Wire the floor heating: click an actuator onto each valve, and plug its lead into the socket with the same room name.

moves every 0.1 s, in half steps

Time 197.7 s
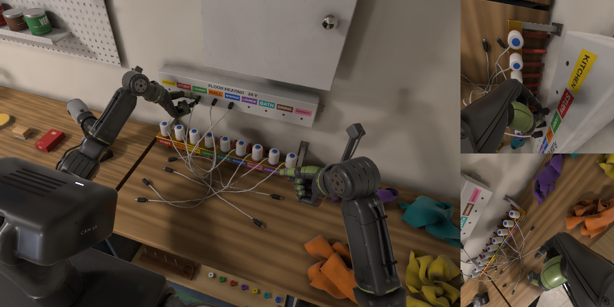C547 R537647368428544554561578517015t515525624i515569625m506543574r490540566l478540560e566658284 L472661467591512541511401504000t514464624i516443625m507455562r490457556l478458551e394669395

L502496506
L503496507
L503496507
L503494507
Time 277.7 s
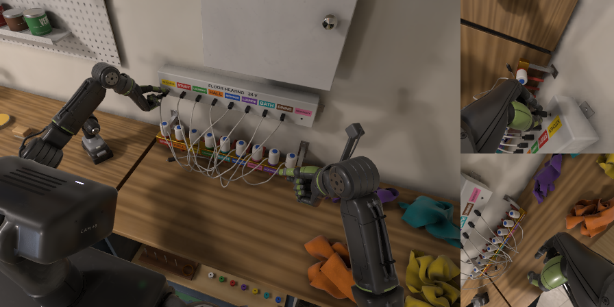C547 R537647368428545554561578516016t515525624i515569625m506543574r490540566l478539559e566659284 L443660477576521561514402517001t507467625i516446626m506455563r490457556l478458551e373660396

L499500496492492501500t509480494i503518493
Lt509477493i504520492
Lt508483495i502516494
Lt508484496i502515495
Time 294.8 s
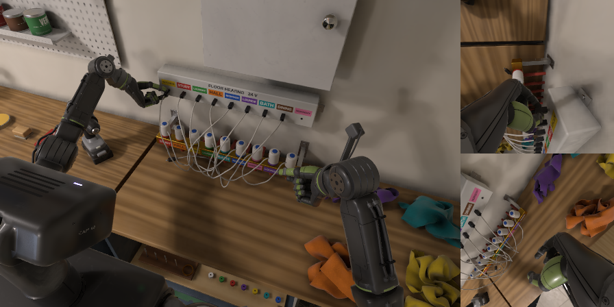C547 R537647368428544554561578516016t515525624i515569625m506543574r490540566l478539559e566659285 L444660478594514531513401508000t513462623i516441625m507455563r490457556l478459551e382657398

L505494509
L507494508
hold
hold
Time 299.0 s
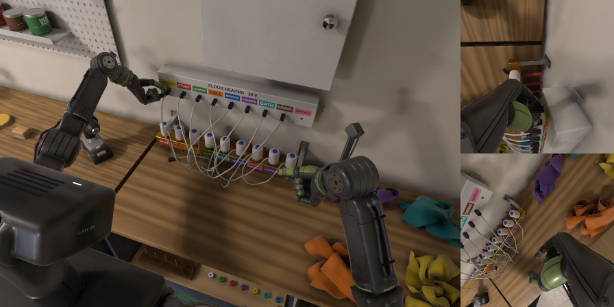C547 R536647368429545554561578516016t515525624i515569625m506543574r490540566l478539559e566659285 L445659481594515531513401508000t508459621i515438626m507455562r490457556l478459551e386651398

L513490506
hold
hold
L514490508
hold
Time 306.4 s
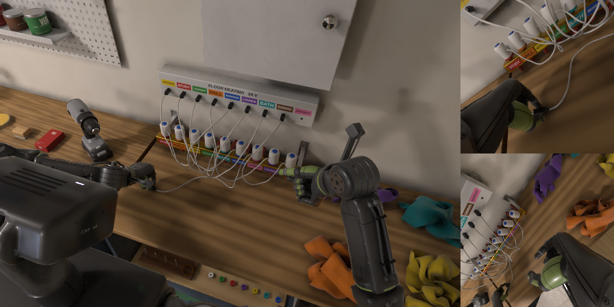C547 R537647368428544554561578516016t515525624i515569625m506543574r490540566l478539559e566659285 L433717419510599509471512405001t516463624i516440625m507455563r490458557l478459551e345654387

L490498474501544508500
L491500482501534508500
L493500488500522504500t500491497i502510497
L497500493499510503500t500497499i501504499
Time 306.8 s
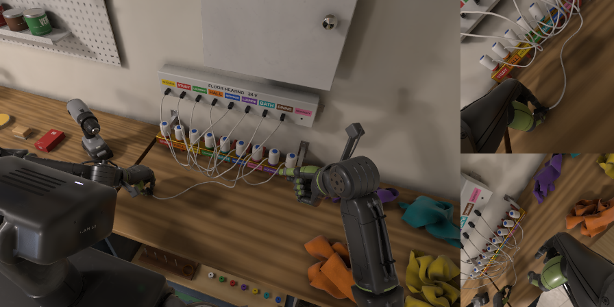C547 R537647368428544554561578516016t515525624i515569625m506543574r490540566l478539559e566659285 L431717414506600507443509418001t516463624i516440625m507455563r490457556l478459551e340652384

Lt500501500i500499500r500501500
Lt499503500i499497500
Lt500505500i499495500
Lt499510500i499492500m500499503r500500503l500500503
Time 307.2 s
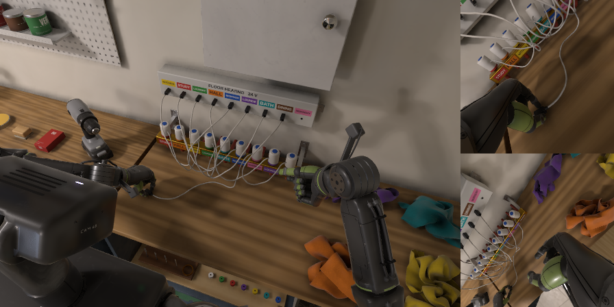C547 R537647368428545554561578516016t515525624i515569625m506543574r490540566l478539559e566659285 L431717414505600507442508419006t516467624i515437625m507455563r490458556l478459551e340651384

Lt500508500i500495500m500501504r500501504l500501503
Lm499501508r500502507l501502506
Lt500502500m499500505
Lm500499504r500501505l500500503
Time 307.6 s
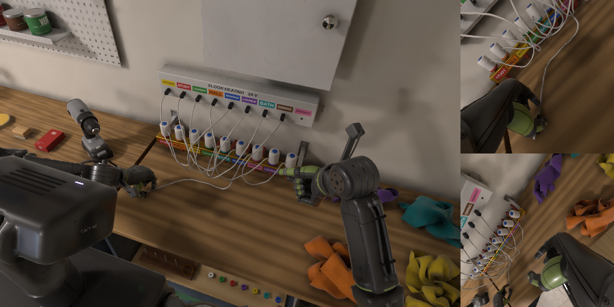C547 R537647368428545554561578516016t515525624i515569625m506543574r490540566l478539559e566659285 L431717414505600507442508419016t516474624i515432625m506456570r490460563l479461557e340651384

L497494499m500500502r500500502l500500502
L497478499m500500502r500500502
L499458498m500500502
L499434498m500500502
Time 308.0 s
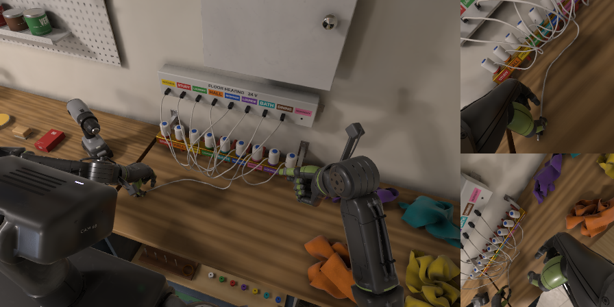C547 R537647368428545554561578516016t515525624i515569625m506543574r490540566l478539559e566659285 L431713414505600507442508419016t515475624i515431625m506456572r490460566l478461559e339650384

L498416501l500500501
L498408501m500500502e493456494
L498412501m500500501e493458494
L497446499e499474496
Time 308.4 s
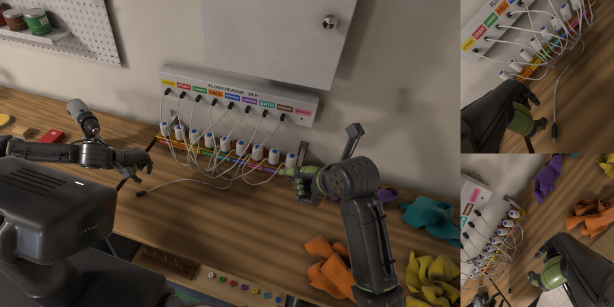C547 R537647368428545554561578516016t515525624i515569625m506543574r490540566l478539559e566659285 L431694414505600507442509419016t515475624i515431625m506456574r490460566l478461560e338641383

L499482498
hold
hold
hold
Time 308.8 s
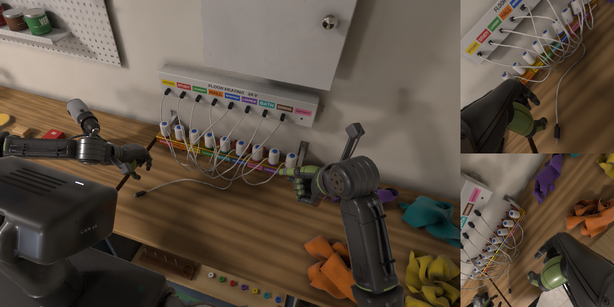C547 R537647368428544554561578516016t515525624i515569625m506543574r490540566l478539559e566659285 L431692414505600507442508419016t515475624i515431625m506456574r490460566l478461560e338640382

hold
hold
L500498500
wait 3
R482504503502496499500 L493484498498498494500
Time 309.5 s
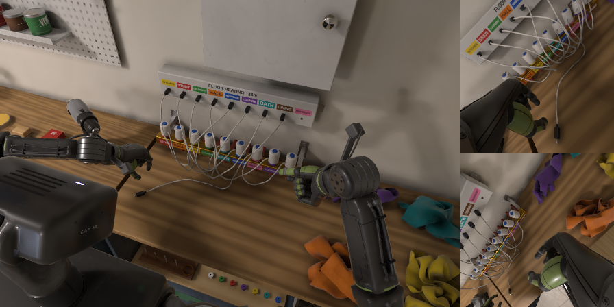C547 R537647368428545554561578516016t515525624i515569625m506543574r490540566l478539559e566659285 L431692414505600507442508419016t515475624i515431625m506456574r490460566l478461560e338640383

R463512509505494496500 L489468498493496486500
R438522517509490490500 L481446501485494478500
R417530524512486487500 L475428501479490472500
R402538530512482485500 L469414503476488464500
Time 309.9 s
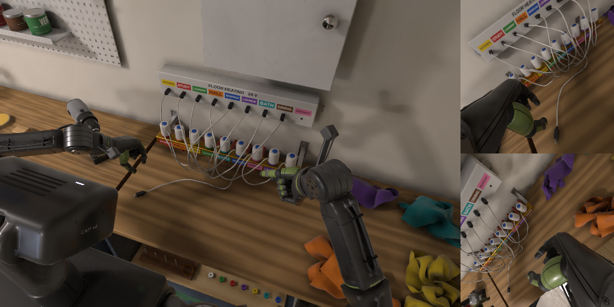C547 R525652372427546551564573526016t515525624i515569625m506543574r490540566l478539559e565663289 L429682414520598497447508415016t515475624i515431625m506456574r490460566l478461560e331639376

R397540532513480484500 L469408503475486460500
R396540530513480484500 L469406503473486461500
R396540530514480486500 L470408500473488461500
R396540530514480486500 L472412500475488462500
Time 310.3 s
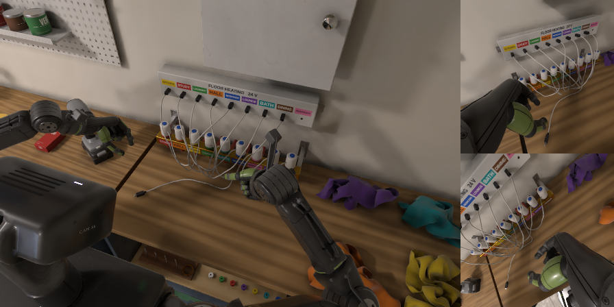C547 R502662379425550544566562543016t515525624i515569625m506543574r490540566l478539559e560669303 L423661414549585482458505409016t515475624i515431625m506456574r490460566l478461560e322640367

R398542529515480484500 L476422498477490468500
R402544528515480484500 L482442498482492475500
R407546526517478483500 L489462498487494483500
R418552522520474480500 L497480497
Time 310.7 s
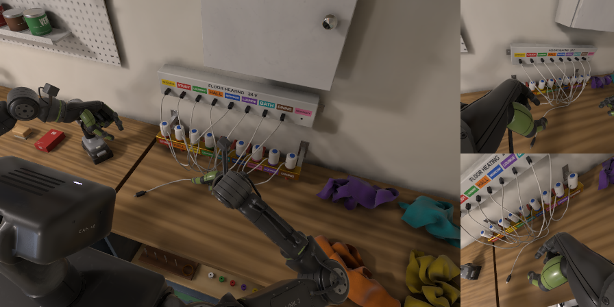C547 R480672386425554538565547560016t515525624i515569625m506543574r490540566l478539559e552677317 L419648413566571475464500407016t515475624i515431625m506456574r490460566l478461560e319641363

R428560518523470476500
R435566516524468474500 L502498495500500500500
R440568512526466473500e480530503
R442570511526464473500
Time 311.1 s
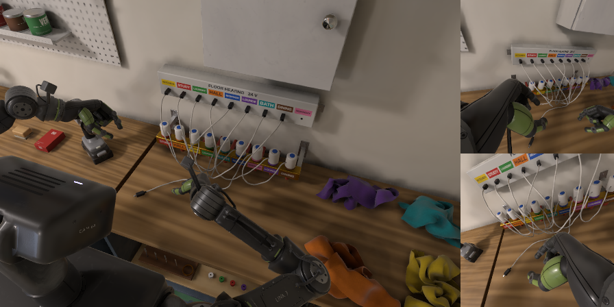C547 R464687390428562530554523581016t515525624i515569625m506543574r490540566l478539559e545684320 L419647413566571475465500406016t515475624i515431625m506456574r490460566l478461560e319641362

R445568512524464474500
R446560516522462479500
R447552518516458486500
R448542521510454492500
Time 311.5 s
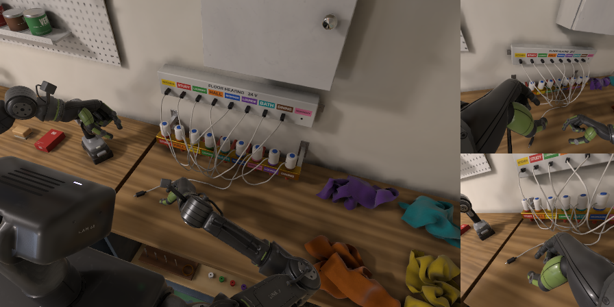C547 R452701392431570519529503596016t515525624i515569625m506543574r490540566l478539559e541689322 L419647413566571475465500406016t515475624i515431625m506456574r490460566l478461560e319641363

R449532523505450496500e491474533
R451528524502450499500e489460545
R450524527500450500500e481458552
R454524530500450500500 L501498497
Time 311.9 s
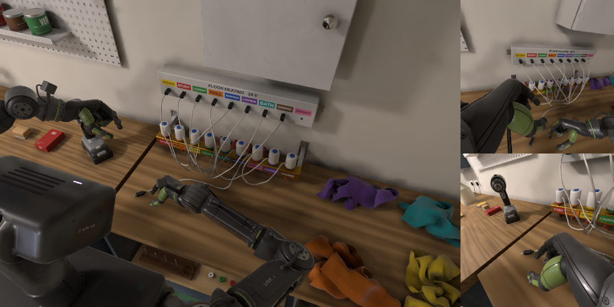C547 R439708397430571492490501599016t515525624i515569625m506543574r490540566l478539559e537682331 L419647413566571475465500406016t515475624i515431625m506456574r490460566l478461560e319641362

R458522535501454502500
R472518545501464502500
R490514553501474502500
R509512559503486501500
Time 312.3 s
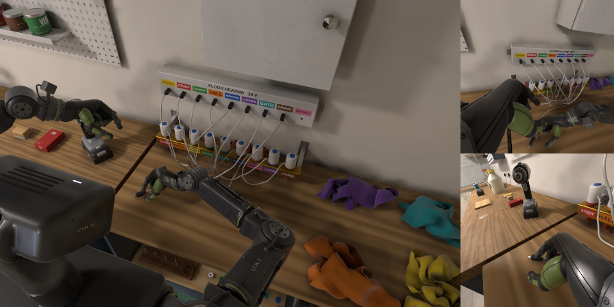C547 R433714405435570472462501592016t515525624i515569625m506543574r490540566l478539559e527679342 L419647413566571475465500406016t515475624i515431625m506456574r490460566l478461560e319641363

R520510561
R520508548
R514504531
R507500514
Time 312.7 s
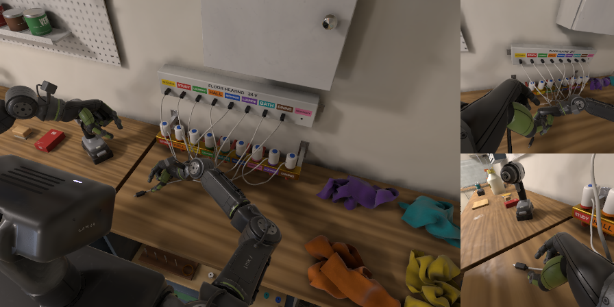C547 R436716416435570471460500592016t515525624i515569625m506543574r490540566l478539559e520681345 L419647413566571475465500406016t515475624i515431625m506456574r490460566l478461560e319641363

hold
hold
hold
hold
R503498497 L503498497
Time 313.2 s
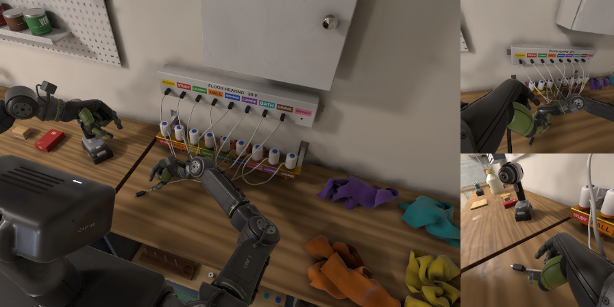C547 R436716417435571472460500592016t515525624i515569625m506543574r490540566l478539559e520680345 L419647413566571475465500406016t515475624i515431625m506456574r490460566l478461560e319641363

R506498498 L505498496
hold
hold
hold
R493496492500498500500
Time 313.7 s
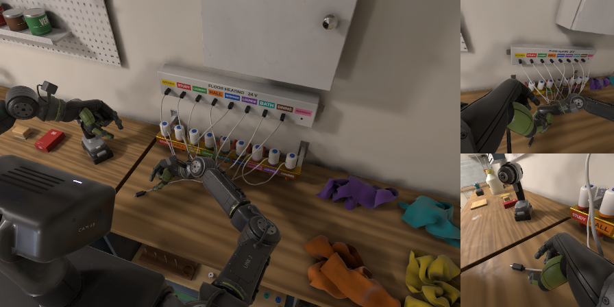C547 R437716417435571472460500592016t515525624i515569625m506543574r490540566l478539559e520681345 L420647413566571475465500406016t515475624i515431625m506456574r490460566l478461560e319641363

R484496487500496500500
R475504484500494500500
R470514481
R470520481
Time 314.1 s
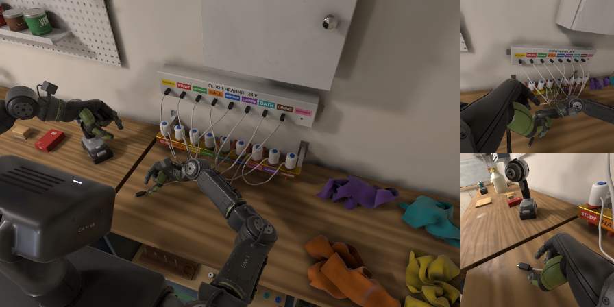C547 R432718414436571469457500590016t515525624i515569625m506543574r490540566l478539559e518682345 L420647413566571475465500406016t515475624i515431625m506456574r490460566l478461560e319641363

R475522484t500504500i500496500
R483518489
R491510493i500496500
Rt500503500i500495500
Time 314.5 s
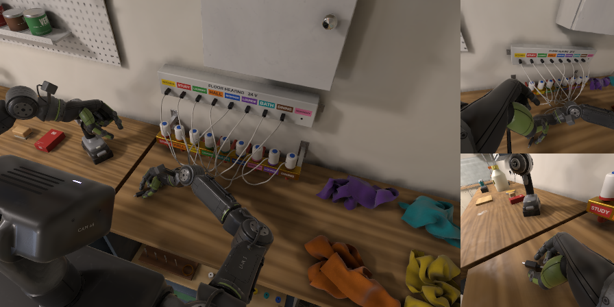C547 R427722412436571469457500590011t515529624i515566625m506543574r490540566l478539559e516684345 L419647413566571475465500406016t515475624i515431625m506456574r490460566l478461560e319641363

Rt500503500
Ri500495500
Rt500503500i501495500
Rt500503500i501495500
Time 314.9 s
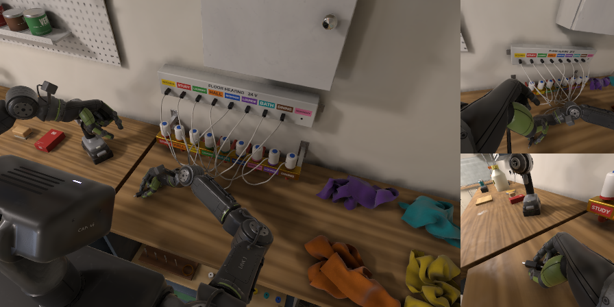C547 R427722412436570469457500590005t515532624i516560626m506544575r490540566l478539559e516684345 L420647413566571475465500406016t515475624i515431625m506456574r490460566l478461560e319641363

Rt500503500i501495500
Rt499500500i500498499
Rt501511497i502488496m500500498r500501499l501500499
Rt502522492i504478490m500500497r500500497l501500497
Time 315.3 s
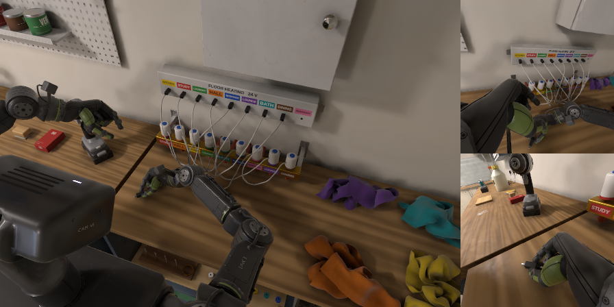C547 R427722412436571469457500590003t515533624i516557625m506544574r490540566l479539559e516684345 L420647413566571475465500406016t515475624i515431625m506456574r490460566l478461560e319641363

Rt503529488i505472486m500500497
R500496496i505473487m500500497r500500497l501500497
R505488492i505474487m500500497r500500497l501500498e510490503
R513476484m500500497l500500498
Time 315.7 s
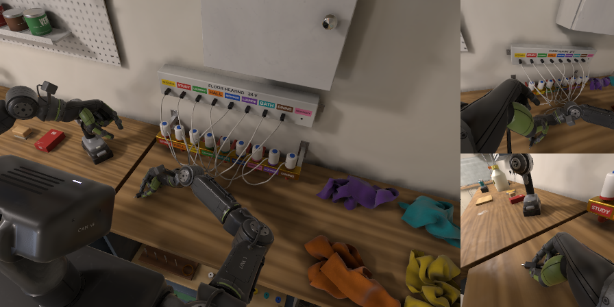C547 R428721411436571469457500590001t514534624i517556625m506544570r491540562l479539556e517683345 L419647413566571475465500406016t515475624i515431625m506456574r490460566l478461560e319641363

R526462471i505473487m500500497r500500497l500500498
R540454459496504500500
R558452455489514500500m500500497r499500497l500501498
R572450454482524503500
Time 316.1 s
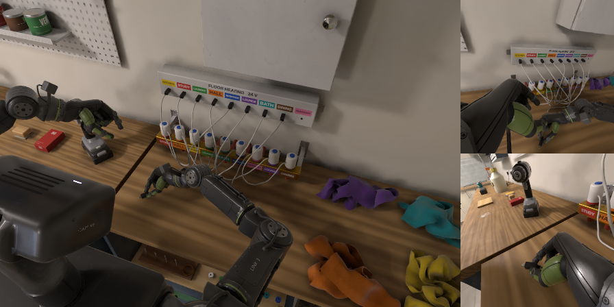C547 R436712404435570471462504592001t514534624i516555625m506544567r491540559l479539553e529678340 L420647413566571475465500406016t515475624i515431625m506456574r490460566l478461560e319641363

R584450456476534505500t504529488m500500497r500501498l500501498
R588448461472540504500e580452447
R591450464469542503500i505472486m500501498l500501499
R591450464469542503500m500501498r499501499
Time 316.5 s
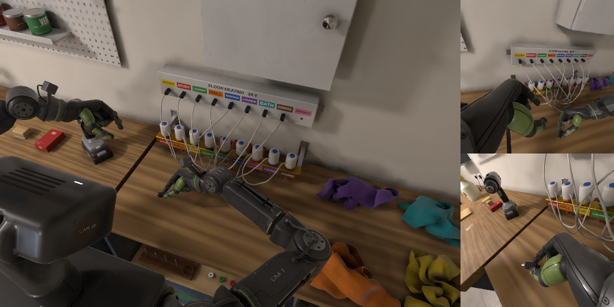C547 R455701396425563478490522597001t514534624i516556626m506544564r491541557l479541551e547669328 L420647413566571475465500406016t515475624i515431625m506456574r490460566l478461560e319641363

R590448462469542503500
R590448462469542503500
R591448464469542503500r500502499l500501500
R591450464469542503500
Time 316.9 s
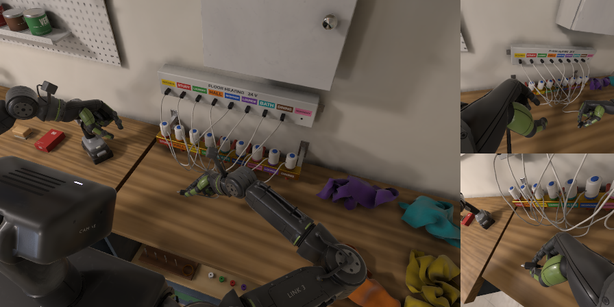C547 R474690389419558491521543588001t514534624i517556626m506545563r490542556l478542551e559660314 L420647413566571475465500406016t515475624i515431625m506456574r490460566l478461560e319641363

R591448464470544505500e531454435
R592448466470542507500e527456435
R593452474472542510500
R596456483473542514500
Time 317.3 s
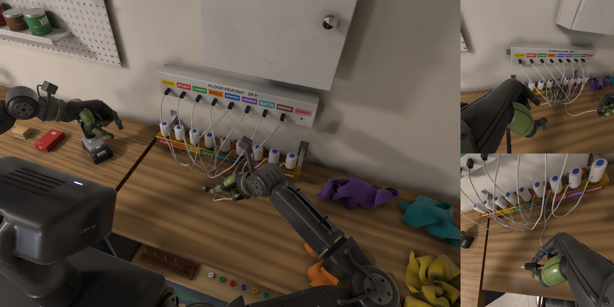C547 R494680383416554507544561566001t512535624i517556626m506545563r490543556l478542551e565651299 L420647413566571475465500406016t515475624i515431625m506456574r490460566l478461560e319641363

R598456493477542519500
R599458502482542521500
R599462504483542523500
R599462504484544525500
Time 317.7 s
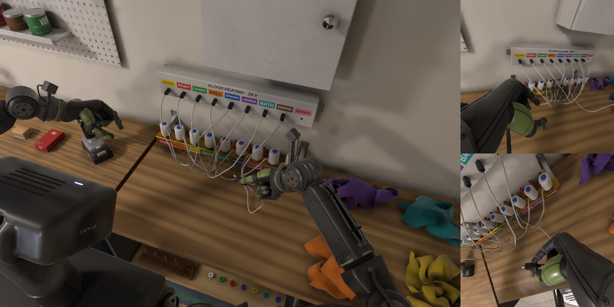C547 R516671384414543528551577540000t512535624i517556626m506545563r490543556l478542551e566649289 L420647413566571475465500406016t515475624i515431625m506456574r490460566l478461560e319641363

R598462504486544525500
R593464508486544525500
R583472522488544526500e501490497
R572482539491542527500e501494515
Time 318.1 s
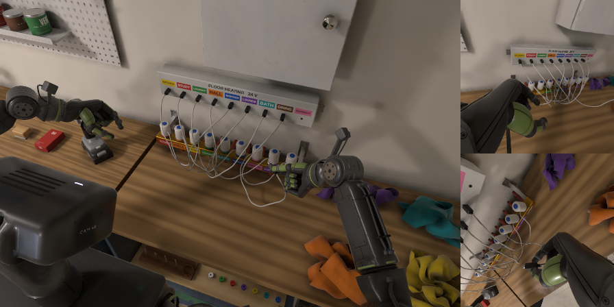C547 R535664386419532549545588517000t512535624i517556626m506545563r490543556l478542551e567647285 L420647413566571475465500406016t515475624i515431625m506456574r490460566l478461560e319641363

R557494562495542527500e499500532
R546504579497544527500e496506546
R541506587500544528500e492506554
R537508589502544527500
